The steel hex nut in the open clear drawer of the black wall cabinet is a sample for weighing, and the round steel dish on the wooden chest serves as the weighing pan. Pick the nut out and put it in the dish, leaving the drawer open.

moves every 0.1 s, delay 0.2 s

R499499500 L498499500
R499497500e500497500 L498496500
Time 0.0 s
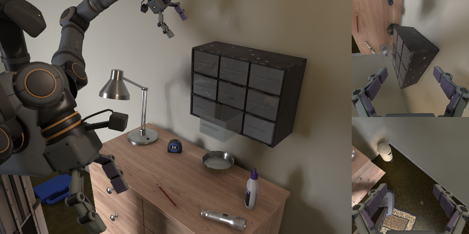C527 R475590341545586479488482402106e384558309 L502552540560580509543459580106e400548550

R498490500e501491499 L498490500e500490500
R498480500e501484499 L499480500e500480499
R498471499e495465505 L499471499e499470497
R499465499e489451512 L499465499e497463495
R499466500e491453511 L498465500e498464496
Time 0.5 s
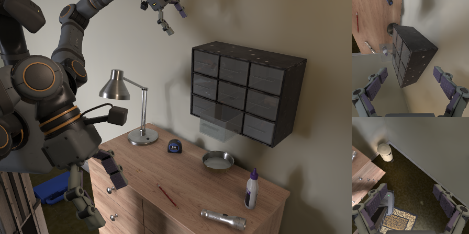C527 R475586341545586478488482402106e383555309 L502549540559580509543459580106e400546549

R498467500e495460507 L498467500e499467498
R498473501e505480495 L498473500e502476503
R499481500e512498487 L499481500e503485506
Re511506488
hold
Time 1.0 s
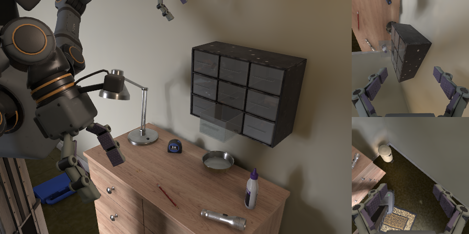C527 R475573341545586478488482402106e381539312 L502536540559580509543459580106e399532548

hold
hold
hold
hold
L499500498500503499460
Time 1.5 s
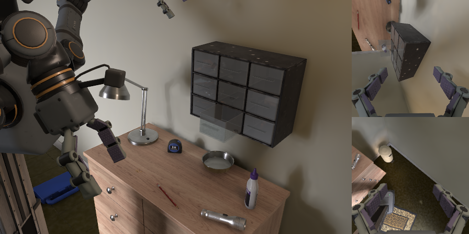C527 R475572341545586479488482402106e384540309 L502535540559580509543459580106e400531550

L501502496500506497460
L503505492501511496460
L504506490502515494500
L506508488503519494460
L507508486504521493460
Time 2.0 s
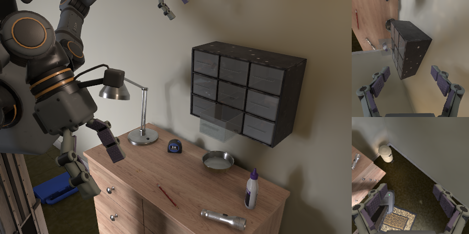C527 R475572341545587479488482402106e383540309 L503536539562578505548458577091e401535552

L510508484505522494460
L512507481506523494460e547550506
L514507479507523495460e553547499
L515506475507523495467
L517505473507523495500
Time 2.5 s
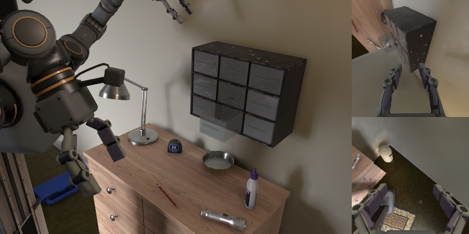C527 R475572342545586478488482402106e383540309 L507539533568573490564448558037e414555558

L520505472507523496500
L521506473506524496500
L523507473506524496500
L525511474507523496500
L526516474508523495500
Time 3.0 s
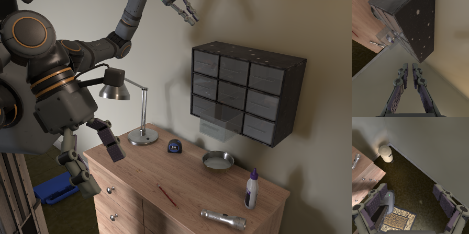C527 R475572341545586478488482402106e383540309 L515542523567570474574440530011e439572553

L527523474509522495500
L527530473511521495500
L525536473514519495500
L523542474516517495500
L520547475519515495500
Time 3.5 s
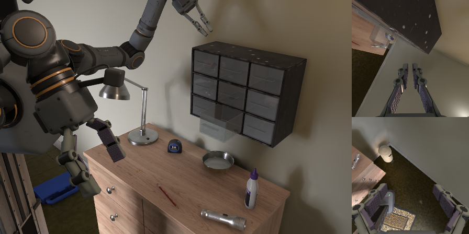C527 R475572341545586478488482402106e383540309 L527550513561570463575434498011e453580544

L517550476520514495500
L515552478521512495500
L512554480521511496500
L511556482522510496500
L509557484522510497500
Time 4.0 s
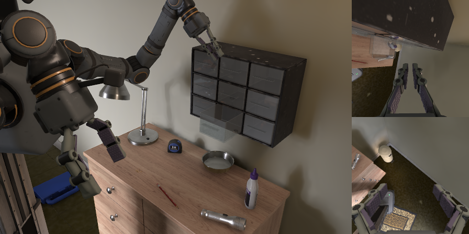C527 R475572341545586478488482402106e383540309 L535570503558576470567434466011e458592535

L508558487523510497500
L508559490523509498500
L508560495523507499500
L508559498523506500500
L508555502523505501500
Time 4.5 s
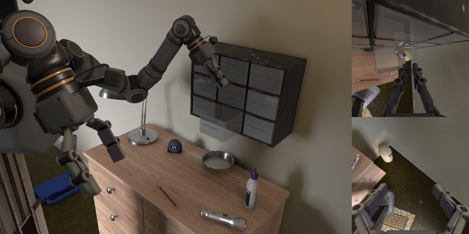C527 R475572341545586478488482402106e383540309 L540593497558580486558447438011e458608524

L507549504522504502500
L506538505518503502500
L504526504513502502500
L502514503
hold
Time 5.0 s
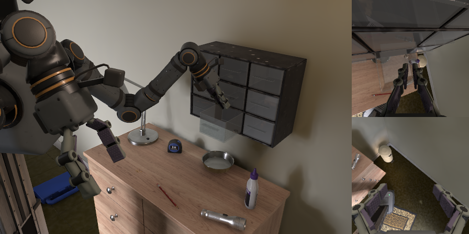C527 R475572341545586478488482402106e383540309 L543613498556582506555469422011e454622508

hold
hold
hold
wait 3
L499498501
L498498502
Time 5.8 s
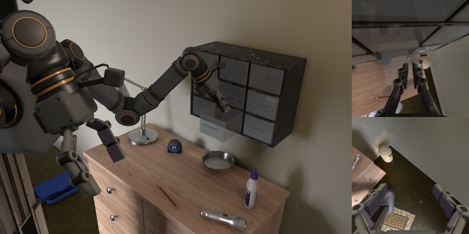C527 R475572341545586479488482402106e383540309 L544616498556583510554472421011e453624505

hold
hold
L499499501
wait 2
L502504502501499499500
L505510504501499498500
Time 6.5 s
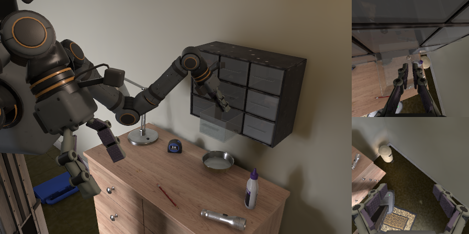C527 R475572341545586479488482402106e383540309 L544616499556583509554472421011e453624505

L511520506502499496500
L515527509502498494500
L518533510503498492500
L519534510503498492500
L517532509502498493500
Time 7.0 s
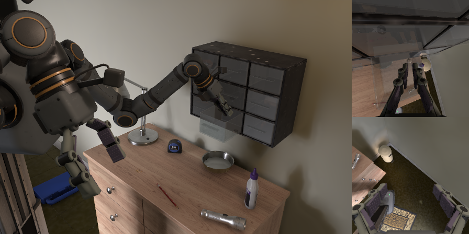C527 R475572341545586479488482402106e383540309 L548622501559580512555472421011e451625505

L514528507
L510521504
L507515503
L503508501
hold
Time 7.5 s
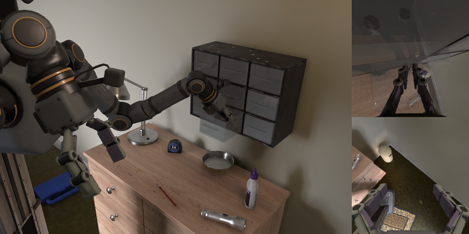C527 R475572341545586479488482402106e383540309 L554634503564576515554470422011e446629504

hold
L499499501
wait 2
L500502501
L500504501
L501506501
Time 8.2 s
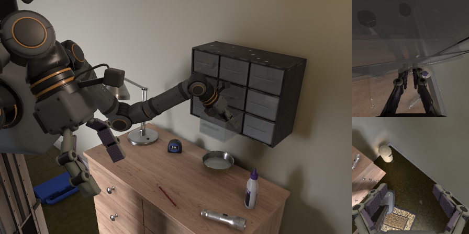C527 R475572341545586479488482402106e383540309 L555636504564575515554470422011e446629504

L501506502
L500505502
hold
L498501502501500500500
L497499503502500501500
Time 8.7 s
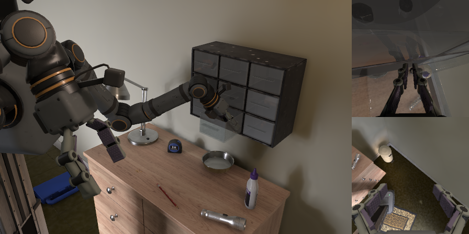C527 R475572341545586479488482402106e383540309 L556638504564575515554470422011e446629504

L495499505505500502500
L492499506507500504500
L491498508509500506500
L490498508510500507500
L490498508511500508500
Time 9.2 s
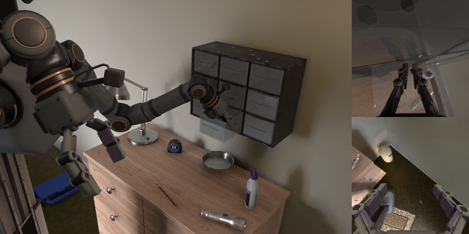C527 R475572341545586479488482402106e383540309 L554638505562576519555475420011e446629503

L491498507510500507500
L493498506508500506500
L495498505506500504500
L497495503504500504500
L499492502503500504500
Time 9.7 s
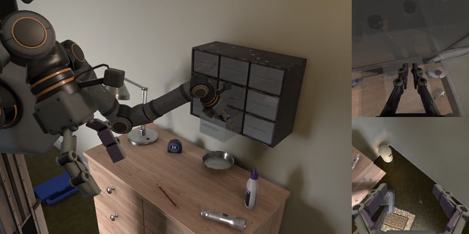C527 R475572341545586479488482402106e383540309 L551637508555579529556491418011e447629500

hold
L499495500
hold
hold
hold
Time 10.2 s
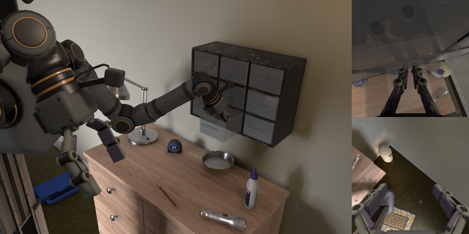C527 R475572341545586479488482402106e383540309 L551636508551580532556496418011e450628498

hold
L500499500500503501517
L500499499500506502500
L501499497500511503500
L501500496500514504500
L501500496500517504500
L501500496500518504500
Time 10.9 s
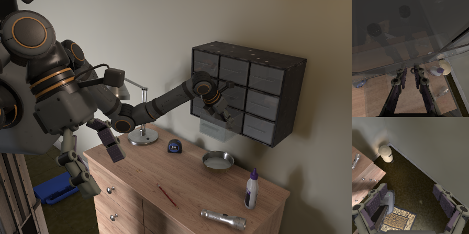C527 R475572341545586479488482402106e383540309 L551635508551581529552497415023e450628499

L501501497500517503500
L501502498500514502500
L501505500500510502500
L500506501
L500507501
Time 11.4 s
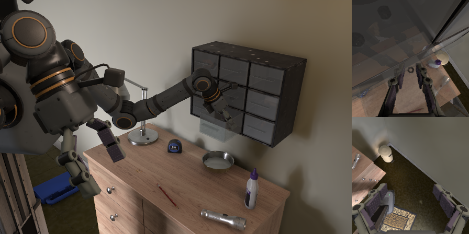C527 R475572341545586479488482402106e383540309 L552636506553583517532500405028e450626503

L499505501
L499503501
hold
hold
hold
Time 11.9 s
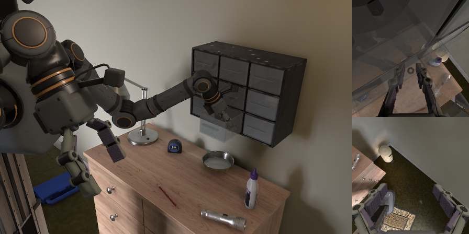C527 R475572341545586479488482402106e383540309 L553639506552584515527500404028e450626504

L499499501500500500472
hold
hold
hold
hold
hold
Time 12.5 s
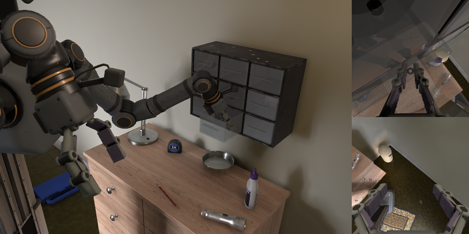C527 R475572341545586479488482402106e383540309 L553639506552584515527500404016e450626505

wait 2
L496494499
L492488498
L484476496
L477465495500500499500
L470453493500500497500
L464446490499499494500
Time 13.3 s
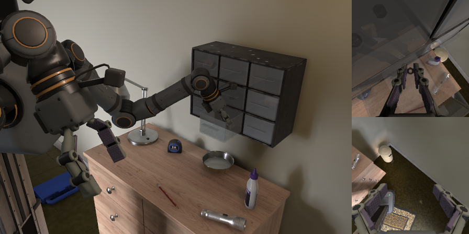C527 R475572341545587479488482402106e383540309 L550635505552584515527500404015e450626505

L458446486499499492500
L452452483499498490500
L446468479499499491500
L441487477498498493500
L442512480
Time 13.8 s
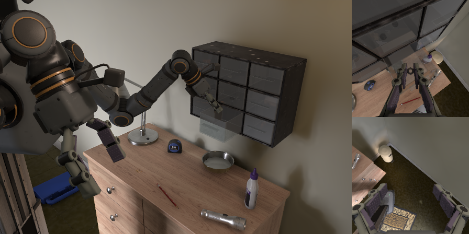C527 R475572341545587479488482402106e383540309 L535615500560578515528497404015e446627509

L447533486498497500500
L459551496499496503500
L470561504500495504500
L483566514502495503500
L492567520503495502500
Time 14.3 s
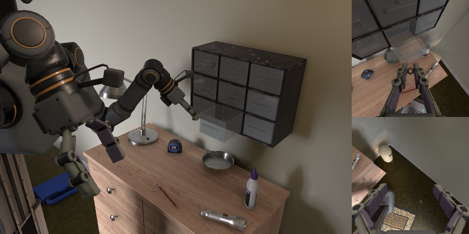C527 R475572341545587479488482402106e383540309 L515623493563576516531494405015e428635507

L501566526503495501500
L508564530503496500500
L515561533503496499500
L520558535503497499500
L524556536502496499500
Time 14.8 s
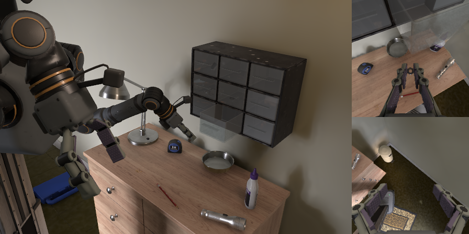C527 R475572341545587479488482402106e383540309 L514650502559577523538499407015e409637511

L528553537503496499500
L531550537503496498500
L535547538503496498500
L538541541502496499500
L541536542500496501500
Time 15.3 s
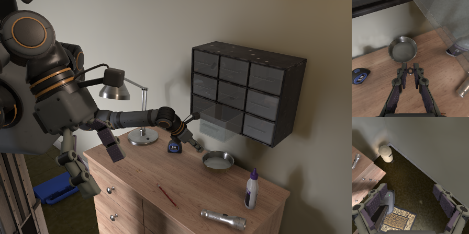C527 R475572341545586479488482402106e383540309 L524672516559576529543502410015e410635515

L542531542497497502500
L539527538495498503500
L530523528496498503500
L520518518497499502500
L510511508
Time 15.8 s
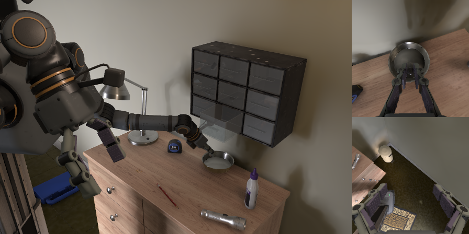C527 R475572341545586479488482402106e383540309 L540687532556578530547501411015e426633514

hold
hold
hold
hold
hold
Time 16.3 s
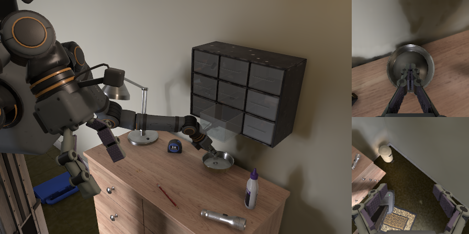C527 R475572341545586479488482402106e383540309 L544691535554579529547500412000e433632513

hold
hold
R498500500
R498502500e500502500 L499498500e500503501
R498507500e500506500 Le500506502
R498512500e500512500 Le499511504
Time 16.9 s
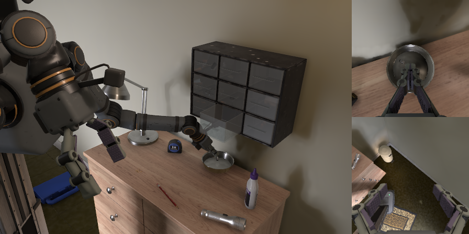C527 R475572341545586478488482402106e383540309 L544691535554579529547500412000e433632513

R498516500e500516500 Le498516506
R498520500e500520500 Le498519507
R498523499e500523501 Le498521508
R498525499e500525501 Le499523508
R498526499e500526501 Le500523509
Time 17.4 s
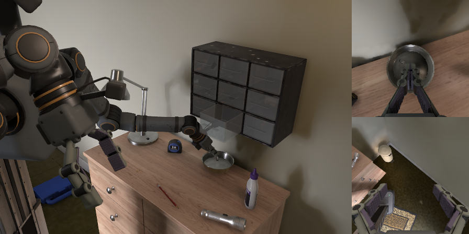C527 R475578341545586479488482402106e384545309 L544691535554579529547500412000e432636515

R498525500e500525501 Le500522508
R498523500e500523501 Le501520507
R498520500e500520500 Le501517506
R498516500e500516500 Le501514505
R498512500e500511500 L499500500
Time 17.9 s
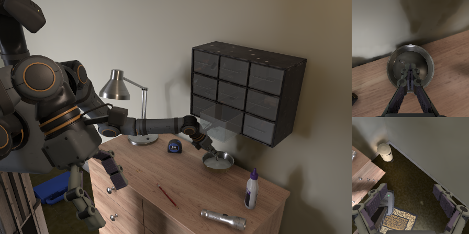C527 R475588341545586479488482402106e383555309 L544691535554579529547500412000e432645518

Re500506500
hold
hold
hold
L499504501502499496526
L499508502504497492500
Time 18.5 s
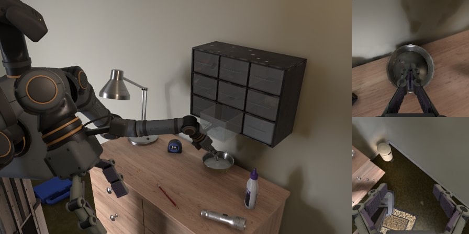C527 R475592341545586478488482402106e383560309 L544691535554579529547500412000e432649520

L498513502506492489500
L498514502507486488500
L499513501507481490500
L500512500506478492500
L502510501504476495500
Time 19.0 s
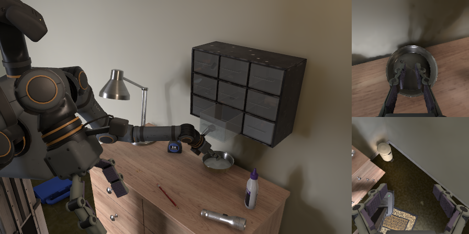C527 R475592341545586478488482402106e383560309 L544695536559571539555500417026e429651516

L503509502503475497500
L503508504501475499500
L503507505501475500500
L503505507500475500500
L504505510500475500500
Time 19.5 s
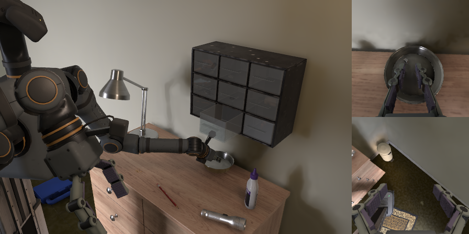C527 R475592341545586478488482402106e383560309 L545699537547565560579500439026e436654503

L505504513499478500500
L506504516498482501500
L505503516498489501500
L503502515498494501500
L501501510
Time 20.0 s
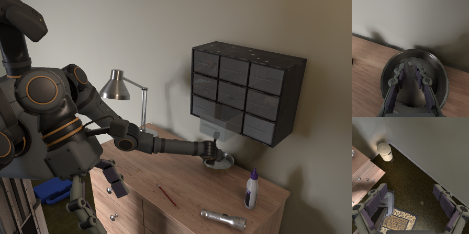C527 R475592341545586479488482402106e383560309 L548702542526566571594500466026e452647497

hold
hold
hold
hold
L500499500500498500474
L501499500500495500500
